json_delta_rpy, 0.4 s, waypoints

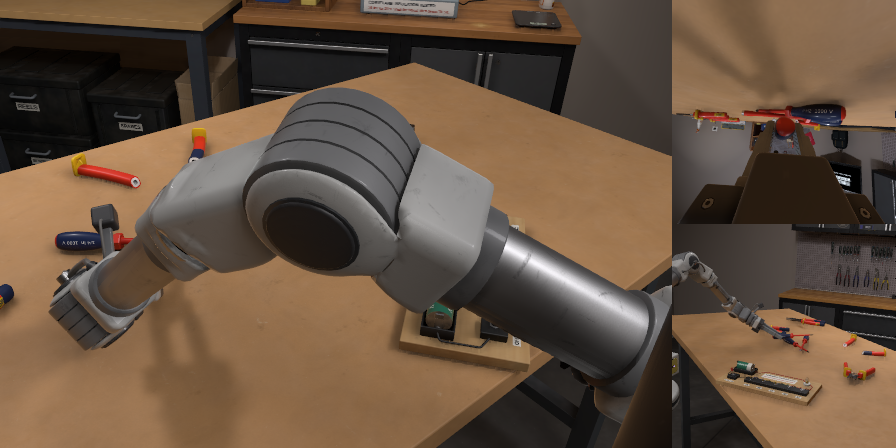R 327 628 53, 85 25 -47, -29 96 0, 27. Camera -281 270 556, 83 13 -54, 17 -99 2

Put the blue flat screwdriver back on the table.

{"arm": {"position": {"x": -0.4, "y": 0.2, "z": -35.9}, "rotation": {"roll": 0.0, "pitch": -0.1, "yaw": 0.1}, "grip": 0.00}}
